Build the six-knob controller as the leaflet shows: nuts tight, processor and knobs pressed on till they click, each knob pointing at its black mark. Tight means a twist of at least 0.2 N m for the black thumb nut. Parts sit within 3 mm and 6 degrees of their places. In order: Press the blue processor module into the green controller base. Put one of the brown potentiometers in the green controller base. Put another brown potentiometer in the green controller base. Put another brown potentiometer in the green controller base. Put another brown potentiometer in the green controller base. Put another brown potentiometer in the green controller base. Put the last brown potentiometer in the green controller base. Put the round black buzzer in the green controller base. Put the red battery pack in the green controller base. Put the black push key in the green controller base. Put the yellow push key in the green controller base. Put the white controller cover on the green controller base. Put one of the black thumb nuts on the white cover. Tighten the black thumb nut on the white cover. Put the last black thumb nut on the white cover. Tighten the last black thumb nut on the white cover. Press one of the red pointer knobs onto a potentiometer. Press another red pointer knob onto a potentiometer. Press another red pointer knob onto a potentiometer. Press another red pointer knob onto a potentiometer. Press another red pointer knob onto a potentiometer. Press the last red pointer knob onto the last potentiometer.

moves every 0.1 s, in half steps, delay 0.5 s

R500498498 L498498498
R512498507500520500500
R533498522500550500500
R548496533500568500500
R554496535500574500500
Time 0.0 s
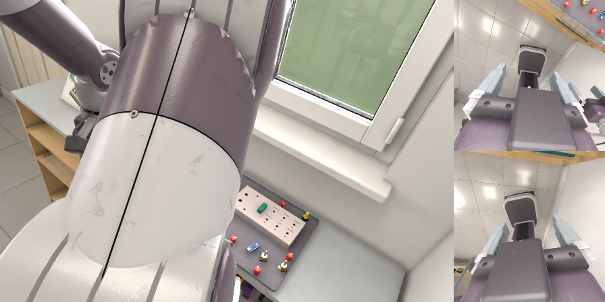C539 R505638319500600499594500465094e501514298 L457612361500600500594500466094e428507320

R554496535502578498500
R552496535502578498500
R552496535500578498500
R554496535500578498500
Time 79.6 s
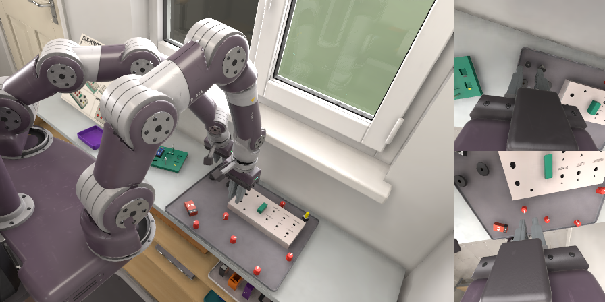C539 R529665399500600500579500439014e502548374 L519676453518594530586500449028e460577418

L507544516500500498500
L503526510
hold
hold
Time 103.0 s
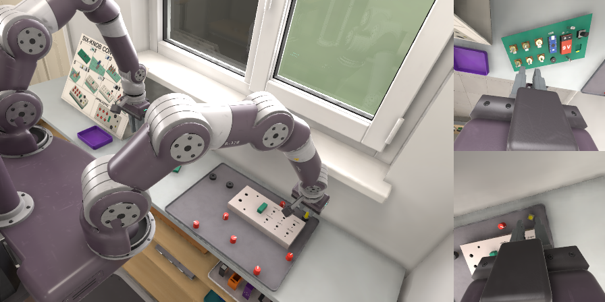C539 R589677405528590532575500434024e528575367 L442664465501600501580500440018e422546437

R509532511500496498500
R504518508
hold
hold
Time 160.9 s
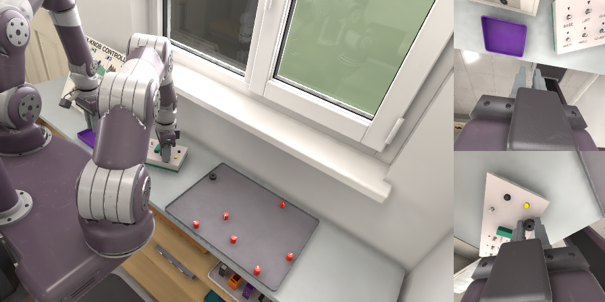C539 R469681453500600500528500404023e468569409 L406664464500600501580500440018e401542439

hold
R500498498500506500500
hold
R500498498500506500500
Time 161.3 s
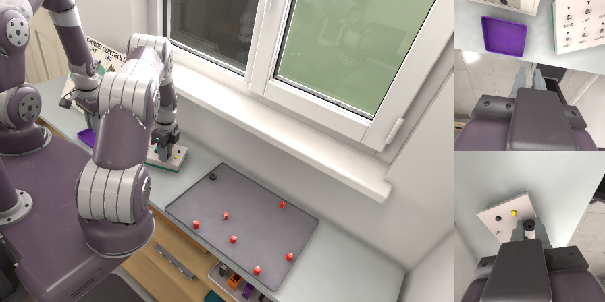C539 R469681453500600499446499416025e468569409 L406664464500600501580500440018e401542439

R500498498500530500500
R500498498502558500500
R502498498502570500500
R502498498500566500500
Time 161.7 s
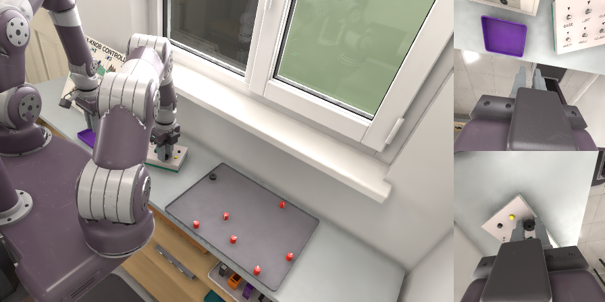C539 R469681453500600499438499421024e468569409 L406664464500600501580500440018e401542439

R500498498500540500500
R500498500500516500500
hold
hold
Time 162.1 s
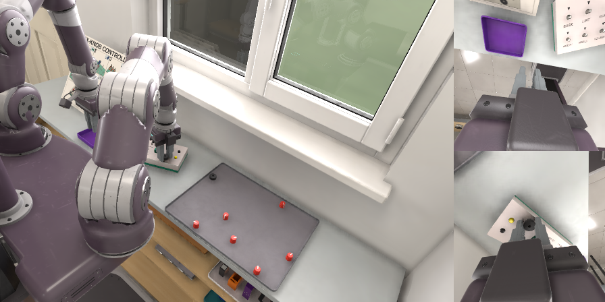C539 R469681453500600500415500448024e468569408 L406664464500600501580500440018e401542439

R500498498502502500515 L500498498500500500518
R500498498502502500509
hold
hold
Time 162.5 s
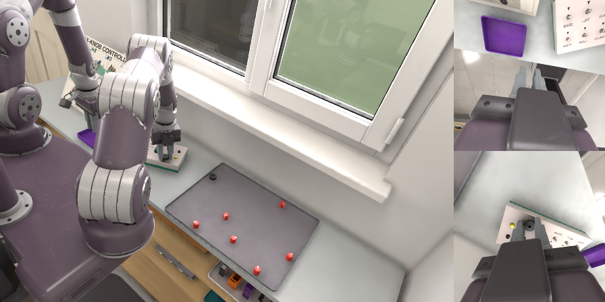C539 R469681452500600499407500463023e468569409 L406664464500600501580500440018e401542439

R500494496 L506498496
R504466494500498500500 L531500492500512500500
R513440487500492500500 L563502486500526500500
R544442458500480500500 L593504479500538500500
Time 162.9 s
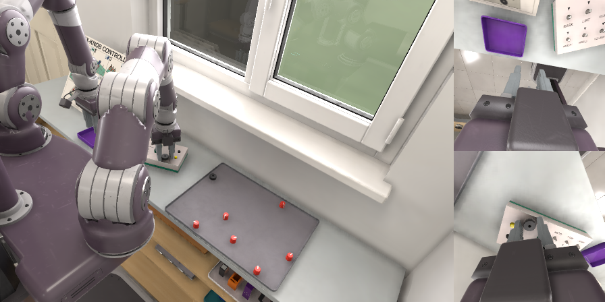C539 R469681453500600500407500463032e468569408 L406664464500600500580500440036e401542439

R578458428500468500500 L614506476500546500500
R595474413500460500500 L626506473500548500500
R601486408498458500500 L630506473500550498500
R601492408498460498500 L628506473498552498500
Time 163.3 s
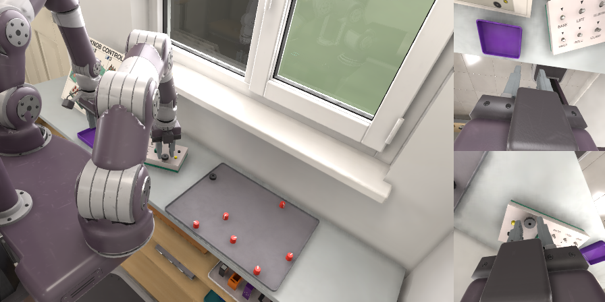C539 R470674452500600500408500461032e469564406 L413665463500600500574500433036e405543438

R599492407498460498500 L626506473498552498500
R600492406498458498500 L626508473500552496500
R601492408498460498500 L628508473500552496500
R599492409498460498500 L628506473498550498500
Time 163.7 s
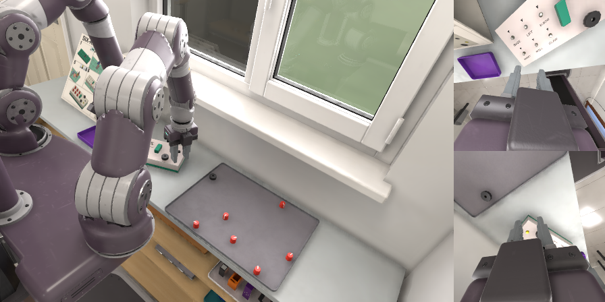C539 R489668435499600501422500438032e480553396 L438666458499600501547501412036e422546435

R595492413498462498500 L628506475498550498500
R578494426498468498500 L626508475498552496500
R559494443498476498500 L626508475498552496500
R532496468496486498500 L624510477500550498500
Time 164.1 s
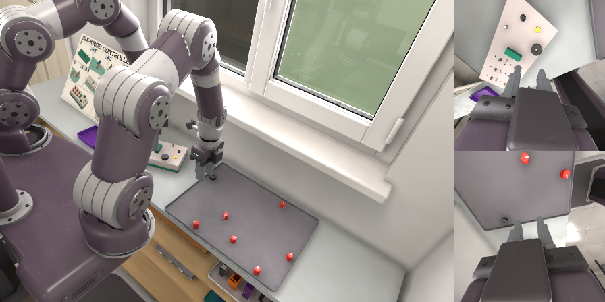C539 R508667418499600501441500420032e489550387 L462668454499600501515501401036e433550431

L615514479500546498500
L583526483500536496500
R498498500500500498500 L549534489500524496500
L520522495
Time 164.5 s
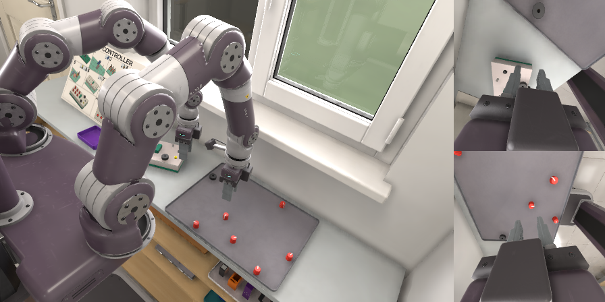C539 R527665400499600501464501407032e502547375 L493670448499600500473499404036e451563426

L506506498
hold
hold
hold
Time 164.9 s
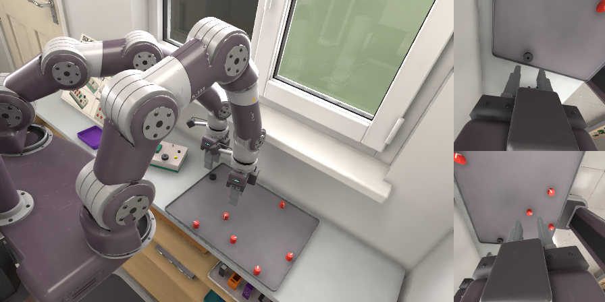C539 R529665399500600500467500406032e503547374 L512675444499600500448499415036e460577423

hold
R496498502 L496498502
hold
R496496502
L498498502
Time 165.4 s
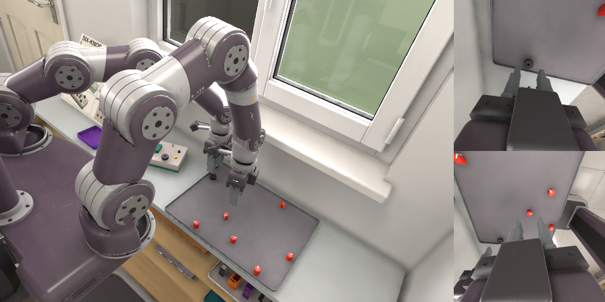C539 R529665399500600500466500406032e503547374 L513676444500600500447500415036e461578423

hold
hold
L498520500500502500500
L496544500
L496556500
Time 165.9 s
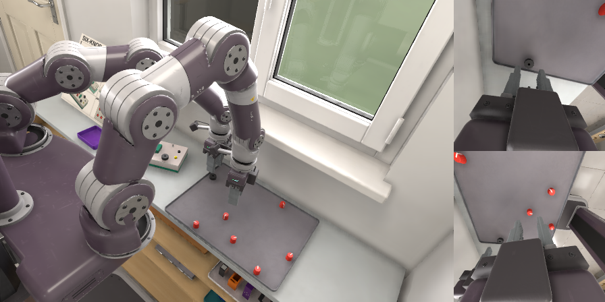C539 R529665399500600500466500406032e503547375 L513676445500600500447500415036e461578423

L498552500
L498530500
L498508498500500498500
hold
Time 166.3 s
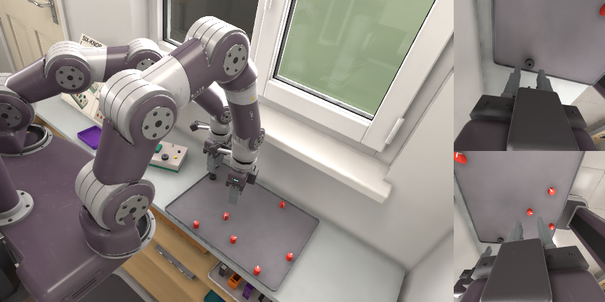C539 R528665399500600500467500406032e503547375 L513679445500600500447500415036e462582424

L496498500
L498498500500500500464
L498498500
hold
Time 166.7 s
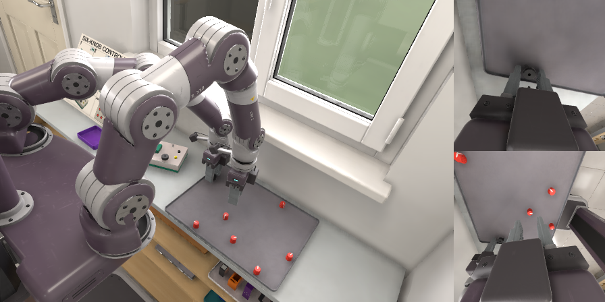C539 R529665399500600500467500406032e503547375 L513688445500600500447500415036e463588424

hold
R500498496500496500500 L498492500
R519498485500480500500 L498468498500492498500
R540498470500462500500 L494444496500480500500
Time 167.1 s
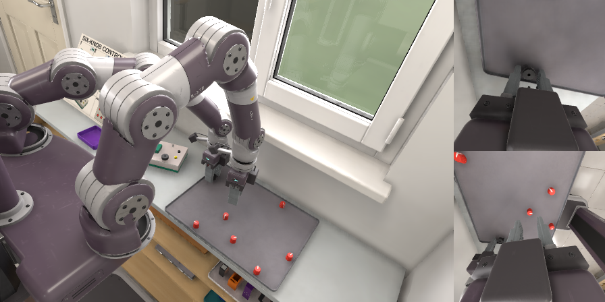C539 R529665399500600500467500406032e503547375 L513688445500600500447500415024e463588424

R555498457500446500500 L485440483500456500500
R563498449500436498500 L476448471500434500500
R567498446498432498500 L468456462498424502500
R565498448498434498500 L462462464498422502500
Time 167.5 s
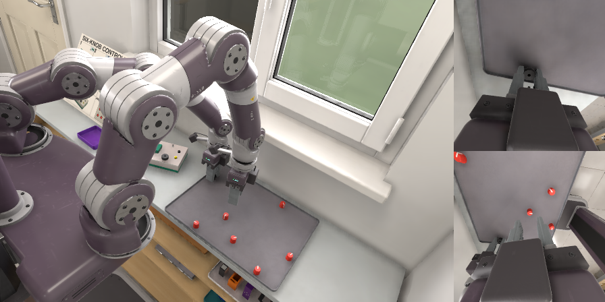C539 R529665399500600500468500405032e503547374 L513688445500600500447500415024e463587424

R559498455498442498500 L453468477498420502500
R548498463498452498500 L444472497498420502500
R525498479498472498500 L445478521500422502500
R506498492 L450484537500420500500
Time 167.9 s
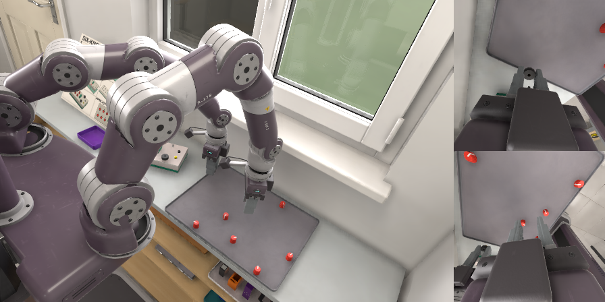C539 R540665391499600501504501400032e509548369 L510677442501600501475501403024e460575422

L455488546500422500500
R498498500500500500500 L459490552500422500500
L459492552500422502500
L461492552500422500500
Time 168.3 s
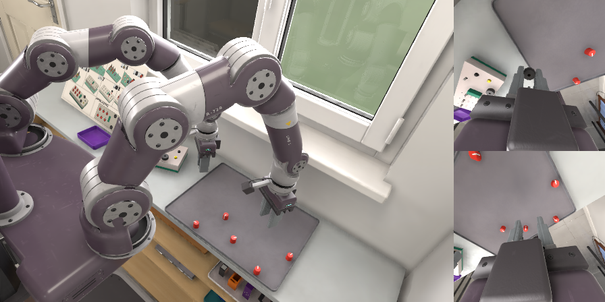C539 R554665380499600500548501412032e517551363 L500669437501600500540500408024e453562420

L461492552500422500500
L461492552500422500500
L461494552500422500500
L461494552500422500500
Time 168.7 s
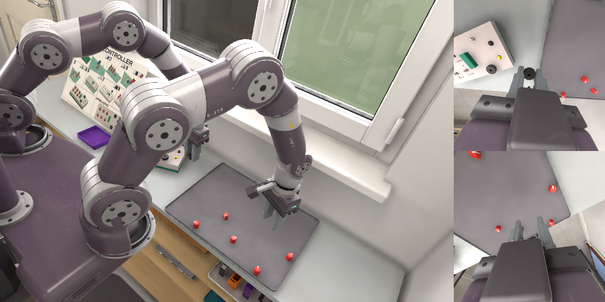C539 R554665380499600500550500413032e517551363 L491667448501600500584499446024e448559426

L461496552500424500500
L463498552502426500500
L467510544502434502500
L476520533500450502500
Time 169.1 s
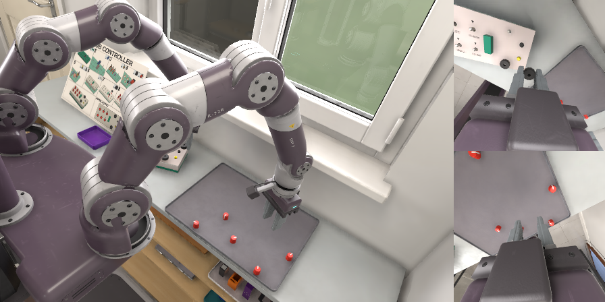C539 R554665380499600500550500413032e517551363 L483666459501600500600499502024e442558432

L487526517500472500500
L494524504
L496516498
L498508498
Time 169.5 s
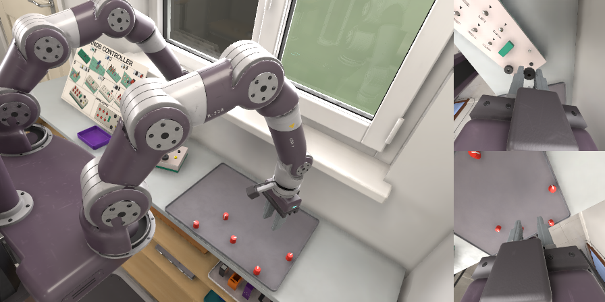C539 R554665380499600500550500413032e517551363 L475666470501600500583499556024e439559439

hold
hold
hold
L498508498
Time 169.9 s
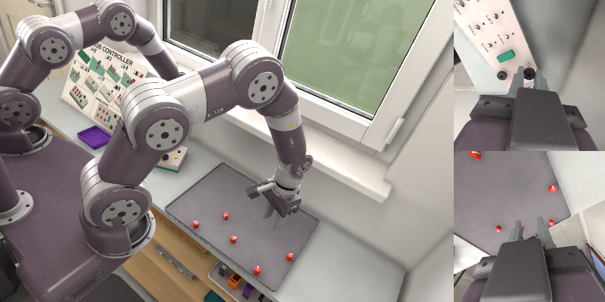C539 R554665380499600500550500413032e517551363 L472671473500600500571500570024e439562441

L498518496
L498520498
L500514500
L500510500
L498506500
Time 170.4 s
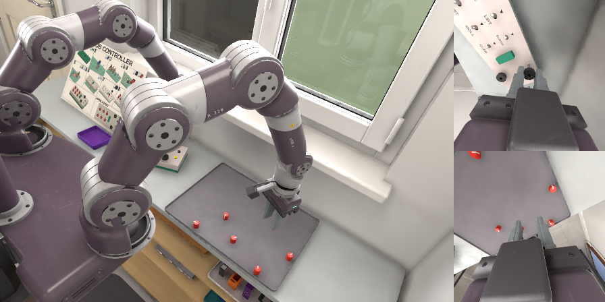C539 R554665380499600500550500413032e517551363 L473672473501600500572500570024e439563441

L498506500
L498506498
L498506498
L498506500
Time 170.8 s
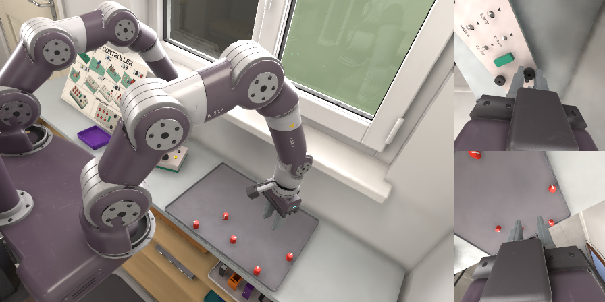C539 R554665380499600500550500413032e517551363 L473676473500600500572500570024e440566442

L498502500
hold
hold
hold
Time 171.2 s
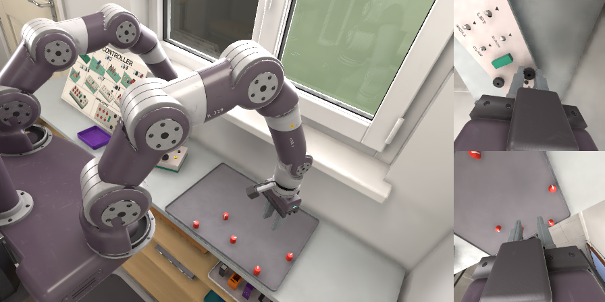C539 R554665380499600500550500413032e517551363 L473678473500600500572500570024e441567442

L498500500502544498500
L498500500502590498500
L498500500502606500500
L498500500500606500500
L498500500500606500500
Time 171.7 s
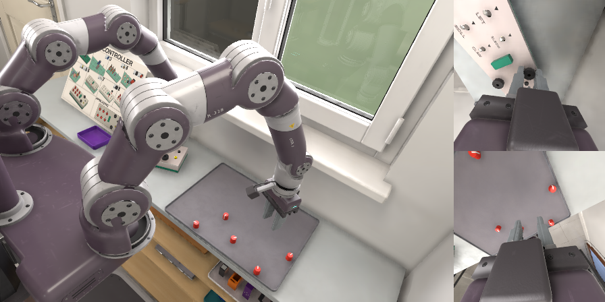C539 R554665380499600500550500413032e517551363 L473678473500600500572500570024e441567443

L498500500502606500500
L498500500500606500500
L498500500500606500500
L498500500502606500500
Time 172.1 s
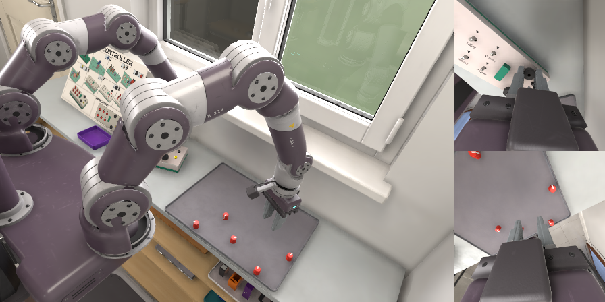C539 R554665380499600500550500413032e517551363 L473678473501600500599499514024e441567443

L500500500502608500500
L500500500502606500500
L500500500502608500500
L500500500502608500500
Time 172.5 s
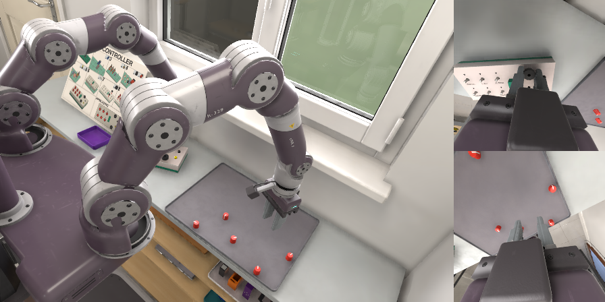C539 R554665380499600500550500413032e517551363 L473678473501600500585499447024e441567443

L500498500502608500500
L500498500502606500500
L500500498502606498500
L500500498502606498500
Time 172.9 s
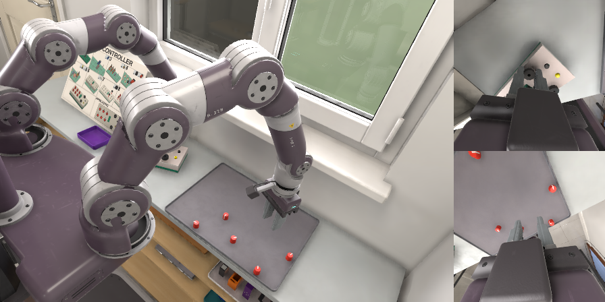C539 R554665380499600500550500413032e517551363 L472678473501600500521500402024e441567443

L498500498502600498500
L498498498500562500500
L498498498500522500500
hold
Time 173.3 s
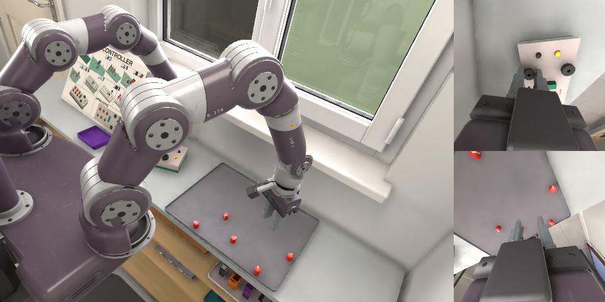C539 R554665380499600500550500413032e517551363 L472678473500600500436500423024e441568443

hold
L498498498500500500514
L498498498500500500509
hold
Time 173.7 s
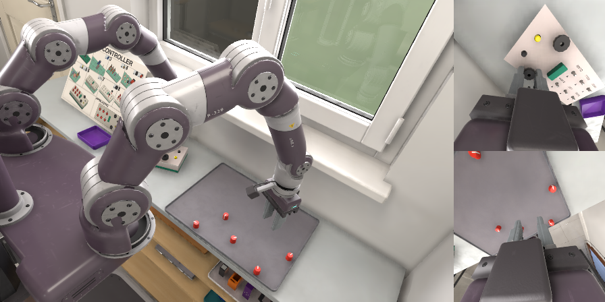C539 R554665380499600500550500413032e517551363 L473679473500600500404501471024e441567442

hold
L498500500500474500500
L498500500500428498500
L498498500500396498500
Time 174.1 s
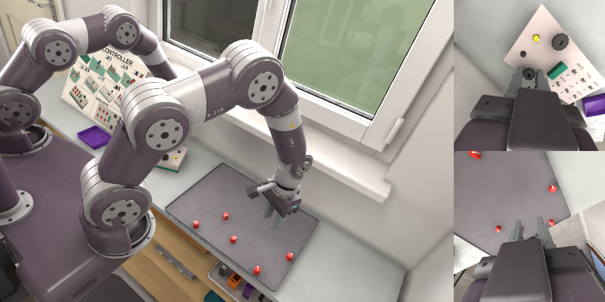C539 R554665380499600500550500413032e517551363 L473679473500600500404500471038e441567442

L498498500500386500500
L498498500498386500500
L500498500498384500500
L498498500500386500500
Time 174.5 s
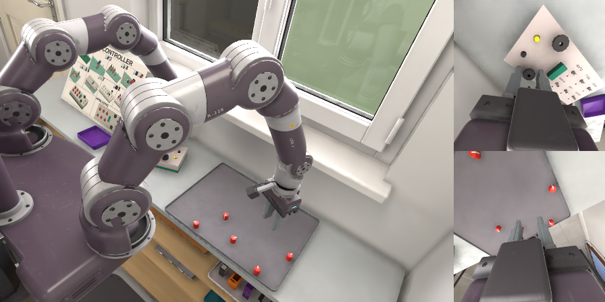C539 R554665380499600500550500413032e517551363 L473679473500600500409501458033e441568442

L498498500500386500500
L498498500500386500500
L498498500500384500500
L498498500500384500500
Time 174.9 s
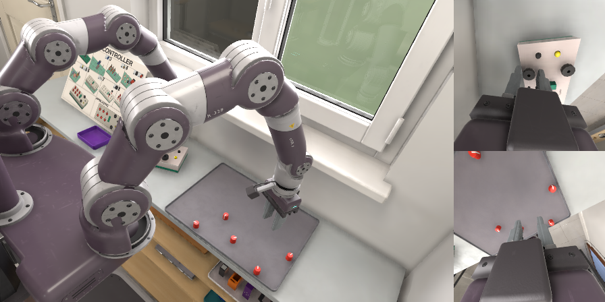C539 R554665380499600500550500413032e517551363 L473679473501600500473500404033e441568443

L498498500500386498500
L498498500500386498500
L498498498500386500500
L498498500500384500500
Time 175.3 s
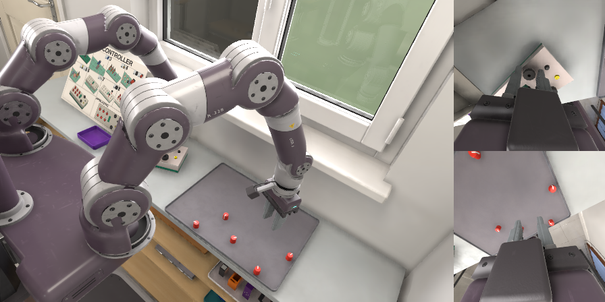C539 R554665380499600500550500413032e517551363 L473679473500600501555500416033e441568442

L498498500500386498500
L498498500500386498500
L498498500500384500500
L498498500500412500500
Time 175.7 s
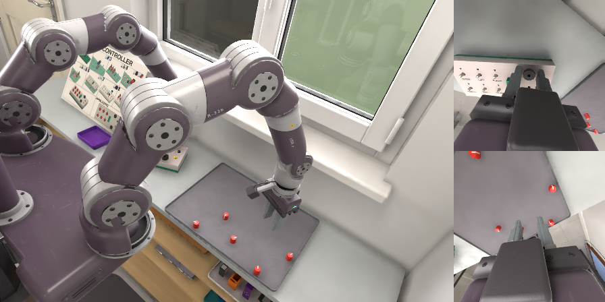C539 R554665380499600500550500413032e517551363 L473678473500600501597500477033e441568442

L498498498500458500500
hold
hold
hold
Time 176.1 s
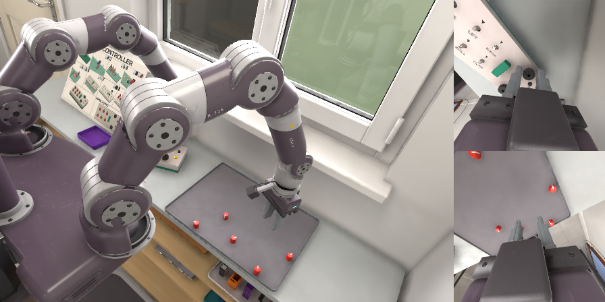C539 R554665380499600500550500413032e517551363 L473678473500600501574499567033e441568442

L498500500500500498467
hold
hold
hold
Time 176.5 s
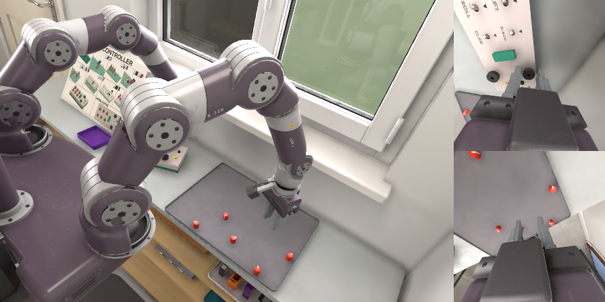C539 R554665380499600500550500413032e517551363 L473678473500600500551500586033e441568442

L498498502500524500500
L498498502500564500500
L498498502500594500500
L498498502500602500500
L498498502500604500500
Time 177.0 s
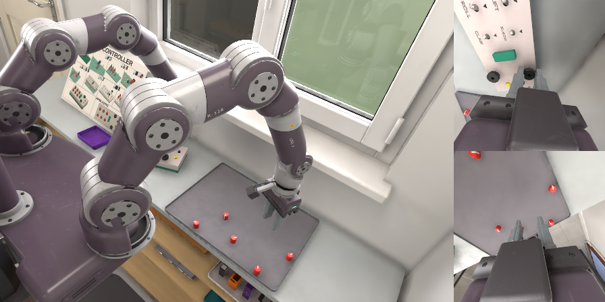C539 R554665380499600500550500413032e517551363 L473678473500600500551500586024e441568442

L498498502500604500500
L498498502500606500500
L498498502500604500500
L498498502500604500500
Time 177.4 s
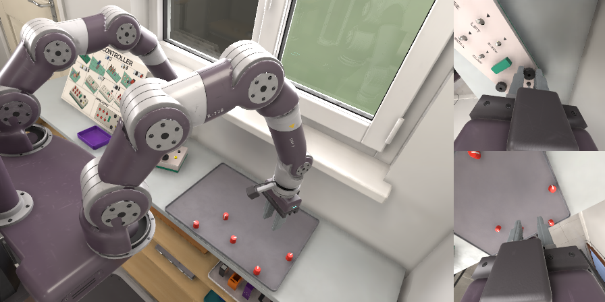C539 R554665380499600500550500413032e517551363 L473678473500600500591500542024e441568442

L498498502500606500500
L498498502502604500500
L498498502502602500500
L498498502500604500500
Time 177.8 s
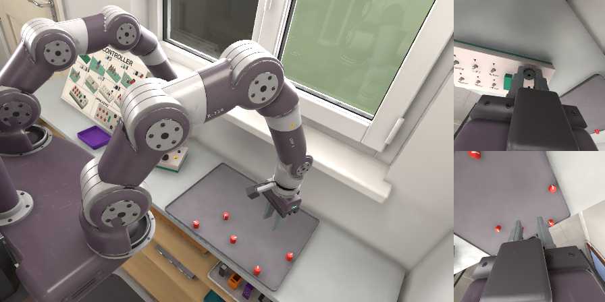C539 R554665380499600500550500413032e517551363 L473678473500600500594500467024e441568443

L498498502500606500500
L498498500500604500500
L498498500500604500500
Re498500500 L498498500500604498500e504496504
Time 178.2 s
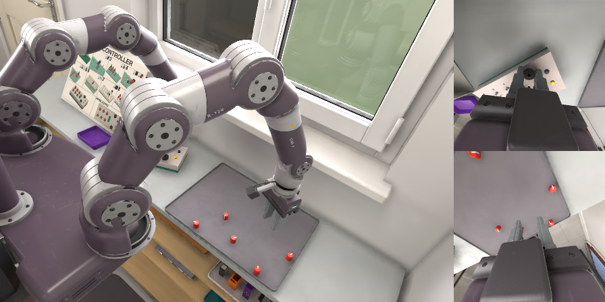C539 R554665380499600500550500413032e517551363 L473679473500600500552500415024e441568442

L498498500500604498500
L498498500500602500500
L498498500502604500500
L498498500502580500500
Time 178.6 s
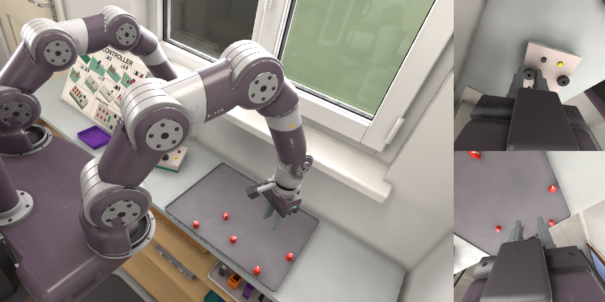C539 R554665380499600500550500413032e517551363 L473679473500600500468500405024e441568442

L498498500500540500500
hold
hold
hold
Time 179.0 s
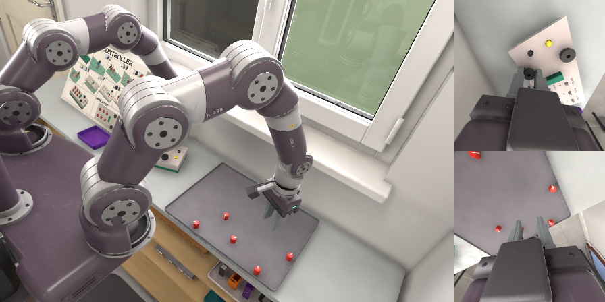C539 R554665380499600500550500413032e517551363 L473679473500600500416500446024e441567443

L498498500500500500514
L498498500500500500508
hold
hold
L498498500500474500500
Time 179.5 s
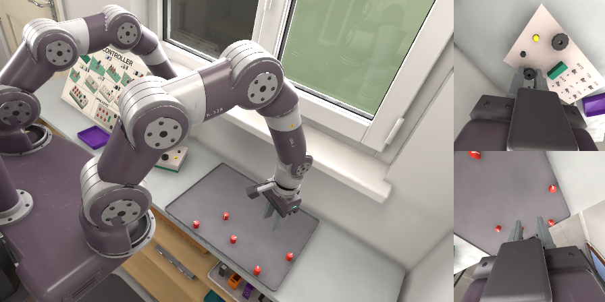C539 R554665380499600500550500413032e517551363 L473679473500600500404500471024e441567443

L498498500500428500500
L498500500500396500500
L498500500500386500500
L498498498500384500500
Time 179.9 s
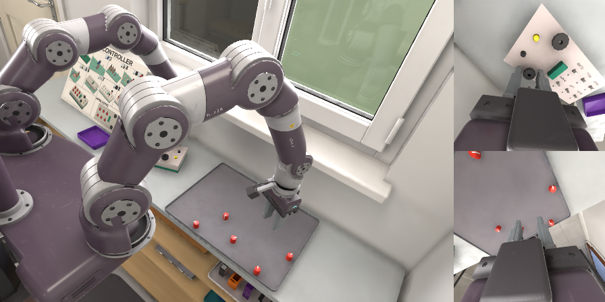C539 R554665380499600500550500413032e517551363 L473679473500600500404500471032e441567443

L498498498500384500500
L498498500500384500500
L498498500500386500500
L498498500500386500500
